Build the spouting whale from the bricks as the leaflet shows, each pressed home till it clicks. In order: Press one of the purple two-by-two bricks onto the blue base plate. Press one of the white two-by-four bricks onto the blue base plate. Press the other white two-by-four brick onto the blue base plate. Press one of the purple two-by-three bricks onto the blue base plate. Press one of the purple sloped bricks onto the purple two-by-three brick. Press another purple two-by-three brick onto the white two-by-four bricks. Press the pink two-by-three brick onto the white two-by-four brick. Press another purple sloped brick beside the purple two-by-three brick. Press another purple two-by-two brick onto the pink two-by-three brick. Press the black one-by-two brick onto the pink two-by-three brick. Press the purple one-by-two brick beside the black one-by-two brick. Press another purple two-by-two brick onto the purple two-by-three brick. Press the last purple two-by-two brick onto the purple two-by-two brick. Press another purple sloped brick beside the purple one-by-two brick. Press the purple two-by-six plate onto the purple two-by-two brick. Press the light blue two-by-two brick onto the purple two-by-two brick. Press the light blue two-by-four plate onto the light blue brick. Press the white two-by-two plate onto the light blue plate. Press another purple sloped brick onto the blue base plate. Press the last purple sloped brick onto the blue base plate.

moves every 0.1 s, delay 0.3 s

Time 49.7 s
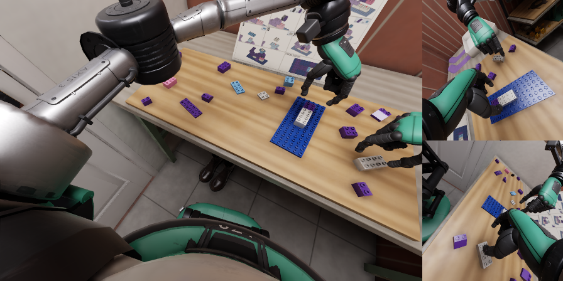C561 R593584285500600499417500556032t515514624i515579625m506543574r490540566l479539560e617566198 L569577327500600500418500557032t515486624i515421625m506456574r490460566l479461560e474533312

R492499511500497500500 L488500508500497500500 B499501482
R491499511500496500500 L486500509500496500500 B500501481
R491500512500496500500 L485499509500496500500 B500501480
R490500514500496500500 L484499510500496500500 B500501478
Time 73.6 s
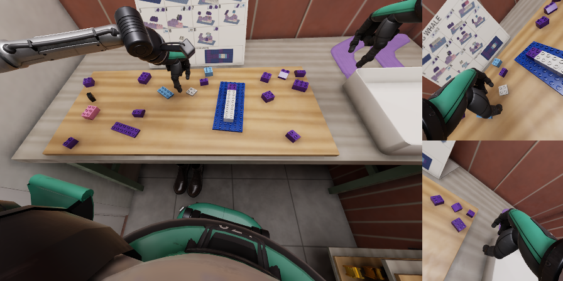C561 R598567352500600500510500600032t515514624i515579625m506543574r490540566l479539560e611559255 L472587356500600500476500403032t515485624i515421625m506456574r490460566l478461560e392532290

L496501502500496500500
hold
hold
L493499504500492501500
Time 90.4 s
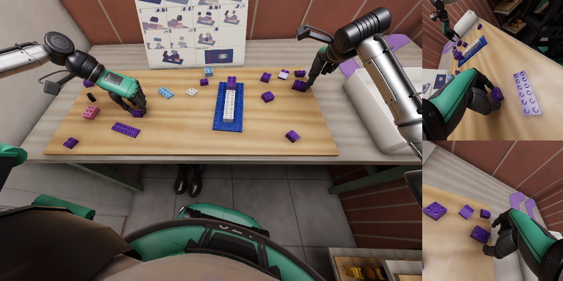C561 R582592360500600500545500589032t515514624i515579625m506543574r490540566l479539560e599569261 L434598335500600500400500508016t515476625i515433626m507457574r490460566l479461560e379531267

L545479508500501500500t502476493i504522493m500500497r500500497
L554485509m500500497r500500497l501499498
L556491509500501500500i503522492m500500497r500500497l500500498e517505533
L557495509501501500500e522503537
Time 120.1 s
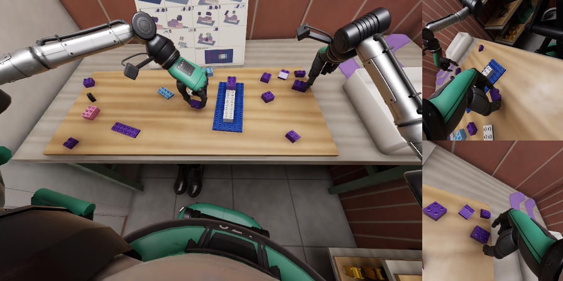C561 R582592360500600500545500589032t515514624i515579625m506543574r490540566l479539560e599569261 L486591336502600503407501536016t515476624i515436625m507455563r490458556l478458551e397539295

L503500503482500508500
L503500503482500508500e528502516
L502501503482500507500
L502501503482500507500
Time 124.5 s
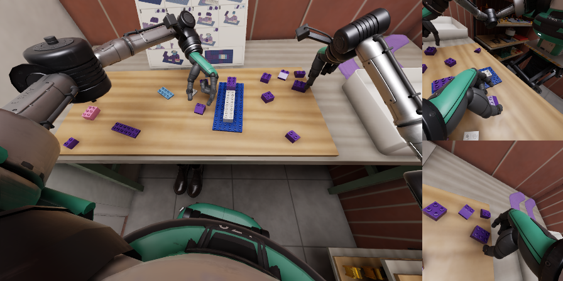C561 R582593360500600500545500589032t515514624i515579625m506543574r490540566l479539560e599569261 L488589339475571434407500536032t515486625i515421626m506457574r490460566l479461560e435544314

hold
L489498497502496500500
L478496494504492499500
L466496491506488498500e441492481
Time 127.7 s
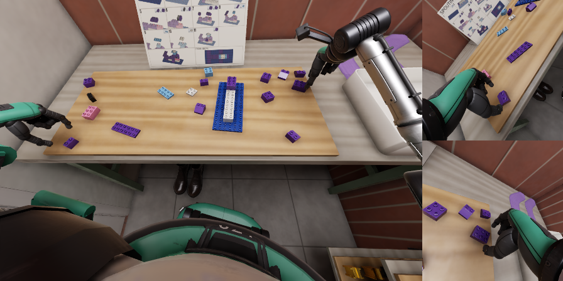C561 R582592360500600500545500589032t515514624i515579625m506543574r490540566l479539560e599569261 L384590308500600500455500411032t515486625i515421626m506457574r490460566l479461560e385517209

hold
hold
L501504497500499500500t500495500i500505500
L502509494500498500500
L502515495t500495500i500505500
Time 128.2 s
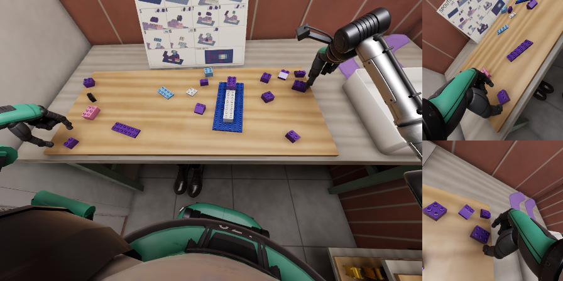C561 R582592360500600500545500589032t515514624i515579625m506543574r490540566l479539560e599569261 L384591308500600500455500410032t515486625i515421626m506457574r490460566l479461560e385517209

L501518498t500496500i500506500
L501513500t500496500i500506500
L500505500t500496500i500506500
Lt500495500i500506500
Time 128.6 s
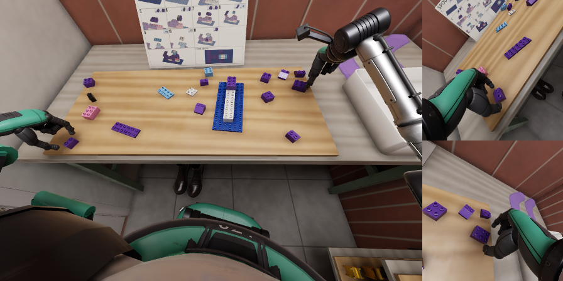C561 R582592360500600500545500589032t515514624i515579625m506543574r490540566l479539560e599569261 L385596306500600500457500410023t515480625i515427626m506457574r490460566l479461560e385518209

Lt500495500i500506500
Lt500499499i500502499
L501498500t500491498i501510497m500500499r500500499l500500499
L506488502500503500500t501483495i502517494m500500497r500500497l500500497
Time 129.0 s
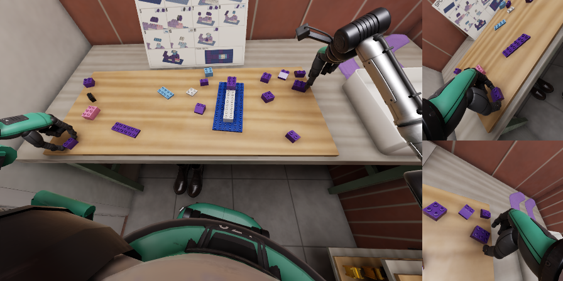C561 R582592360500600500545500589032t515514624i515579625m506543574r490540566l479539560e599569261 L385598306500600500457500410017t515477625i515432626m506457574r490460566l479461560e384518209

L514478504500506500500t502477494i503521493l501500497
L528476509500509500500m500500497r500500497
L541480513500512500500m500500497r500500497l501499498
L550486516500514499500m500500497r500500497l500500498
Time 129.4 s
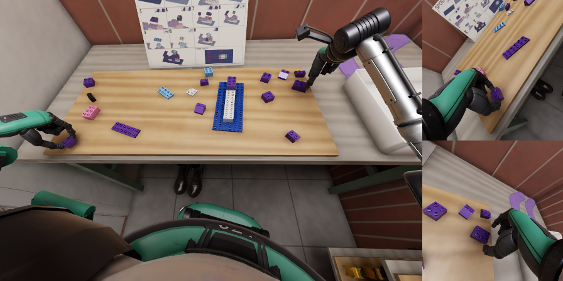C561 R582592360500600500545500589032t515514624i515579625m506543574r490540566l479539560e599569261 L386595307500600500455500411015t515475624i515434625m506457572r490460564l479461558e385518209

L552491517500515499500m500500497r500500497l500500498
L552495518500514500500m500500497r500500497l500500498
L552497517500514500500
L553498517500514499500m500500497r500499498l500499498
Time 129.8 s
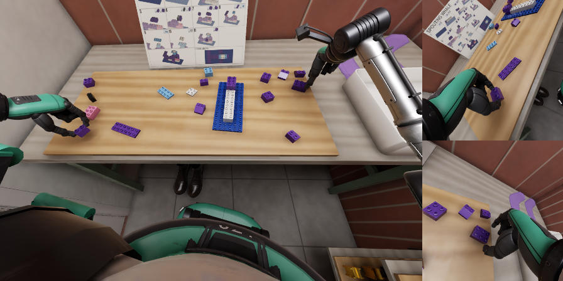C561 R582592360500600500545500589032t515514624i515579625m506543574r490540566l479539560e599569261 L404587312500600500440500420014t515475624i515434625m506457568r490460561l479460555e383516214

L552499517501514499500
L552500517501514500500
L553500517500514500500m500499499r499499499l500499499
L553500517500514500500
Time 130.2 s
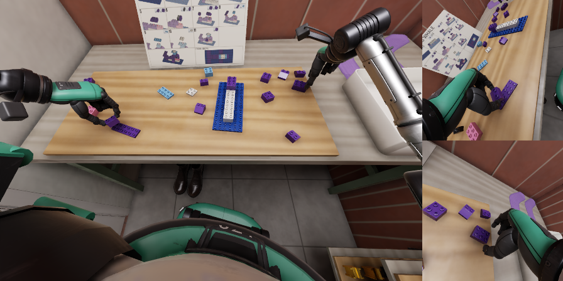C561 R582592360500600500545500589032t515514624i515579625m506543574r490540566l479539560e599569261 L425586320500600499425499434014t515475624i515434625m506457565r490459558l479460553e378517228

L552500517501514499500
L552499517501514499500m500499499r500499499l500500499
L552499517500514500500
L552499517500514500500
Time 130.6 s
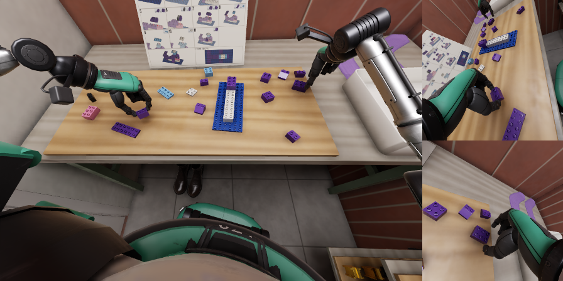C561 R582592360500600500545500589032t515514624i515579625m506543574r490540566l479539560e599569261 L450586328500600500412499453015t515475624i515434625m506456563r490458557l478458552e376525255

L553500517501514500500
L553499517501515500500e531519552
L552499517501515500500
L552499517501514499500
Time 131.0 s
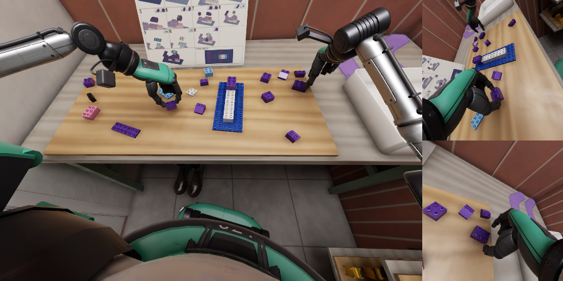C561 R582592360500600500545500589032t515514624i515579625m506543574r490540566l479539560e599569261 L471586335500600499404499472015t515475624i515434625m506455562r490458556l478458551e384536278

L553500516500514499500
L553500517500514500500
L551499516501514500500
L543500513501511500500e543503525
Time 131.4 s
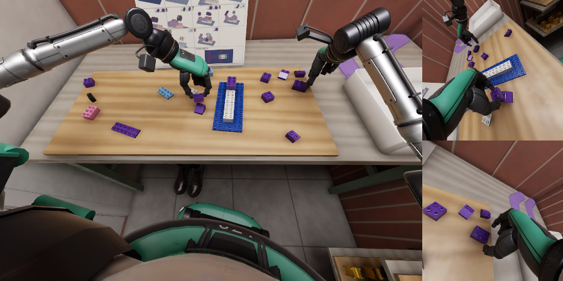C561 R582592360500600500545500589032t515514624i515579625m506543574r490540566l479539560e599569261 L493586343500600499400500493015t515475624i515434625m506455562r490458556l478458551e400542297

L533500510501508499500e533500517
L520501506501505499500
L509503503500503500500
L503503501500501500500
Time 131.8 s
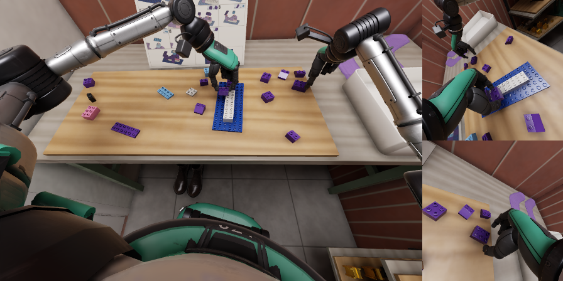C561 R582593360500600500545500589032t515514624i515579625m506543574r490540566l479539560e599569261 L510587348499600499400499508015t515475624i515434625m506455562r490458556l478458551e415544307

L501503500
L500503500
L499502500
hold
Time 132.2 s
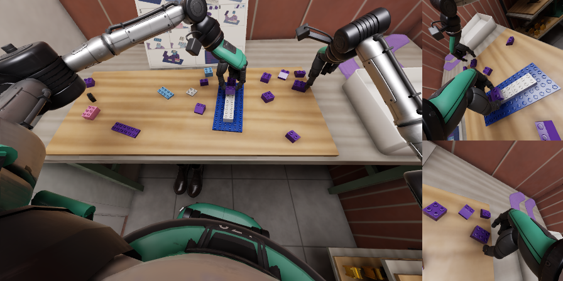C561 R582592360500600500545500589032t515514624i515579625m506543574r490540566l479539560e599569261 L514588350500600500401500512015t515475624i515434625m506455562r490458556l478458551e422545310

hold
L500500499
hold
L500500500
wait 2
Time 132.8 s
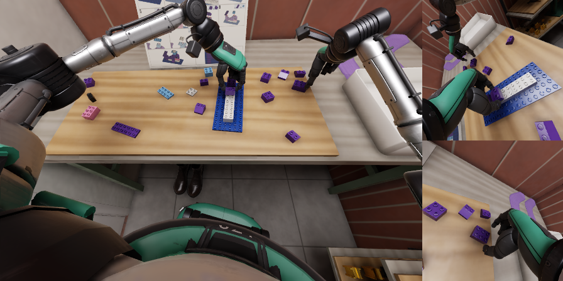C561 R582592360500600500545500589032t515514624i515579625m506543574r490540566l479539560e599569261 L514589350500600500401500512015t515475624i515434625m506455562r490458556l478458551e421545310

hold
L501502503500501500500
L503504505500502501500
L502505504
L501504502t501478493r500499500
L500504501
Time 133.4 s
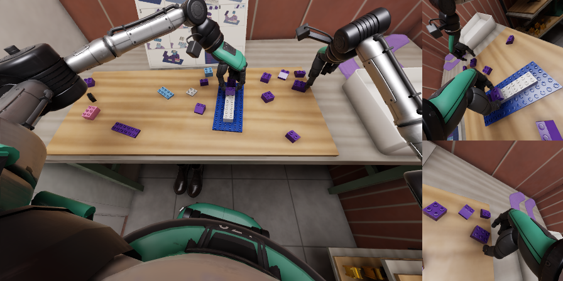C561 R582592360500600500545500589032t515514624i515579625m506543574r490540566l479539560e599569261 L514590351499600500401499513015t515475624i515434625m506455562r490458556l478458551e423546310

L500503500
L500503500
L500503500
L500503500
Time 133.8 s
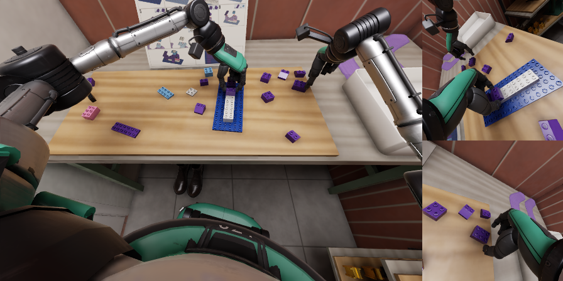C561 R582592360500600500545500589032t515514624i515579625m506543574r490540566l479539560e599569261 L514591352499600500401499514015t515475624i515434625m506455562r490457556l478458551e424546311

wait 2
L500506500t501475492i504524491
L500510500t502474492i505525491
L500512500
L500512500
L499513499t500474491
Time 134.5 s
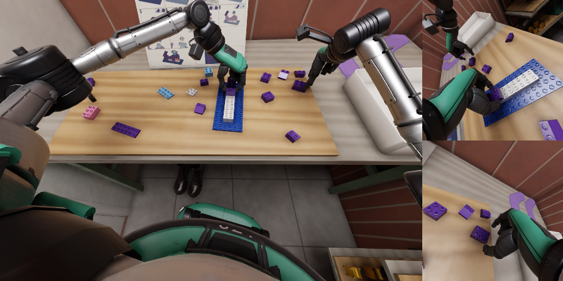C561 R582592360500600500545500589032t515514624i515579625m506543574r490540566l479539560e599569261 L515592352499600500401499514015t515475624i515434625m506455562r490457556l478458551e424547311

L499511498
L499507498
L499503499
Lt502474492i500525490
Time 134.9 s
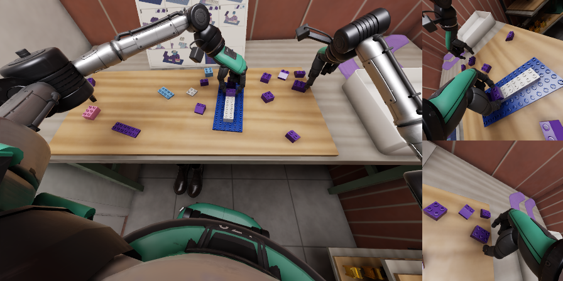C561 R582592360500600500545500589032t515514624i515579625m506543574r490540566l479539560e599569261 L515593352500600500401500513015t516475624i520435625m506455562r490457556l478458551e424547311

L500503499
hold
hold
R493502504t500503500i500497500 Lt502480494i501519493
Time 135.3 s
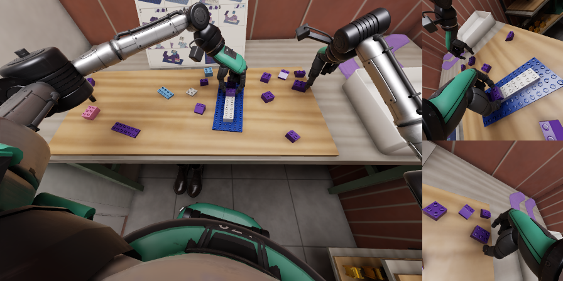C561 R582592360500600500545500589032t515514624i515579625m506543574r490540566l479539560e599569261 L515592352499600500401499513015t516475624i518435625m506455562r490457556l478458551e424547310

R487505506t500505500i500495500 L500502500t500493499i500507499
R489512505500499500500t500505500i500495500 L499501500t500501500i500499500
R496518502t500505500i500494500 L499501500i501499500
R500515500t500504500i500494500 L500500500t500501500i501498500
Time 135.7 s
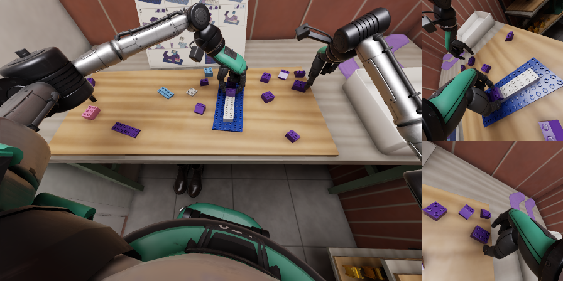C561 R581593361500600500545500589031t515515624i515578625m506543574r490540566l479539560e599569262 L515593352499600500401499514015t515475624i517435625m506455562r490457556l478458551e424547311

Rt500504500i500494500 L500498500t501502500i501498500
R500499500t500504500i500494500 L500492500t500505500i500494500m500501502r500501501l500501501
Rt500504500i500494500 L497487499t500509500i499490500m500501506r500500503
Rt500501500i500496500 L487482498t500507500i498492500r500502506l501502505
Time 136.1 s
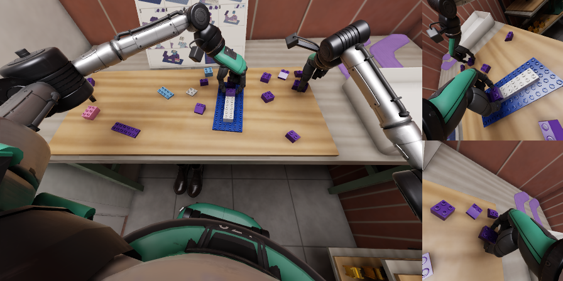C561 R578598362500600500545500590021t515521624i515571626m506543574r490540566l479539560e597571262 L514593352499600500401499514019t515477624i517432625m506455562r490457556l478458551e424547310

R500498500t500508498i501492497m500500499r500500499l500500499 L475480497t500504500i498495500m500500506r500501503l501501504
R498491499500496500500t501517496i502484495m500500497r500500497l500500497 L461485496500501500500t500501500m500500506r500503504e469491488
R495484498500492500500t502523493i503479492 L450494494r500502504l500500502e462493482
R490480496500487500500m500500497r500500497l501500497 L445499493m500500503e460495477
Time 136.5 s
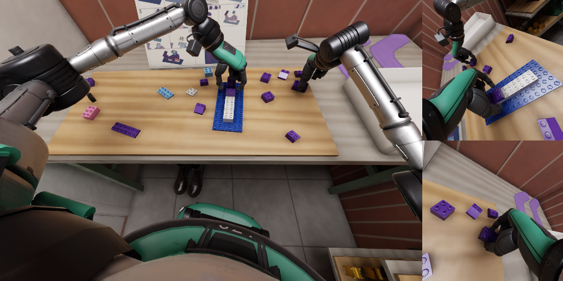C561 R578598362500600500545500589017t515523625i515567626m506543574r490540566l479539560e597571262 L512588351499600500401499514030t515485624i517423625m506456567r490458559l478460553e422546310

R485480494500482500500t502523494i504479493m500500497r500500497l501501497 L445500493499501500500l500500502e463496475
R481483493500480500500t502522494m500500497r500500497 L446500494499502500500r500499501e466495474
R478487492500480500500m500500497r500500497l500500498 L446501494r500499501l501500502e469494473
R477490492500480500500m500500497r500501497l500500498 L446501494e471492472
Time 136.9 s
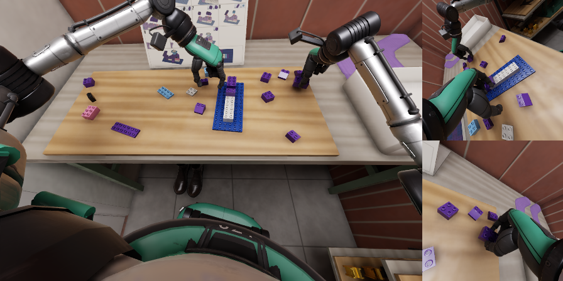C561 R576592361500600500532500595015t515525624i515565625m507543571r490540563l479539556e599568261 L491584349499600500401499514032t515486624i515421625m506456574r490461565l478461557e403542300

R476491491500480500500 L445499494500501500500
R475493491500480500500m500500497r500501498l500501498 L445500494500502500500l500500501
R475494491500480500500 L446500494
R475495491500480500500t503522494m500501498r500501498 L446500494
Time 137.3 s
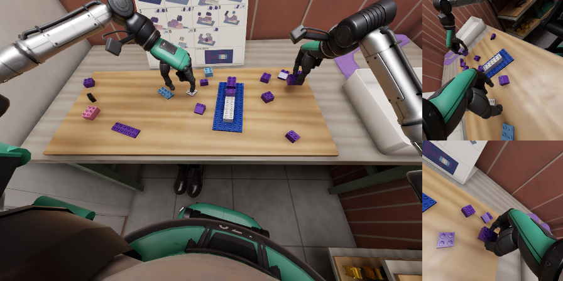C561 R567587357500600500503500600015t515525624i517565625m507544567r490540559l479540553e600568261 L468585346499600500401499516032t515486624i515421625m506456574r490460566l479461559e391539288

R475496491500480500500 L446500494499501501500
R475496491500480501500m500501499r499501499l500501499 L446500494
R474497491499480501500 L446500494499502500500
R474498491499480500500 L445500494
